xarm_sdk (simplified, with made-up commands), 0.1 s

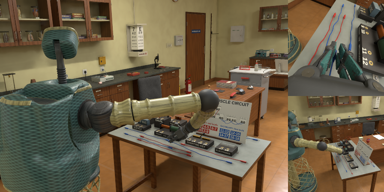R 724 -326 58, 15 78 -61, 98 -18 0, 11. Base. Camera -901 -941 817, 87 44 -24, 44 -90 -4
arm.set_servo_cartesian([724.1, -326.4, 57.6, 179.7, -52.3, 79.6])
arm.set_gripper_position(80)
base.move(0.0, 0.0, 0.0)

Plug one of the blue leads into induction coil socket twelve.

arm.set_servo_cartesian([723.0, -314.3, 69.1, 179.5, -48.4, 86.7])
arm.set_gripper_position(0)
base.move(-0.1, 0.0, 0.0)
